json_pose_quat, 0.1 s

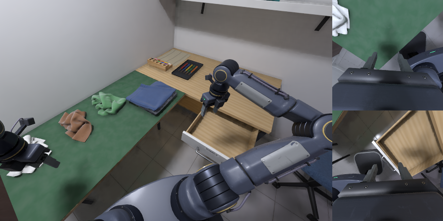R 340 -362 1003, 0 0 -100, -1 -100 0, 60. L 328 332 1002, 0 0 -100, -34 -94 0, 60. Base. Head -20 49. Camera 44 -28 1462, 62 -23 -75, -34 -94 0
{"right": {"position": [0.340, -0.362, 1.003], "rotation": [0.000, 1.000, -0.005, 0.001], "gripper": 0.060}, "left": {"position": [0.328, 0.332, 1.002], "rotation": [0.000, -0.985, 0.172, -0.001], "gripper": 0.060}, "base": [0.000, 0.000, 0.000], "head": [-0.349, 0.851]}

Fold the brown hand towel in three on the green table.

{"base": [0.008, -0.003, 0.125]}
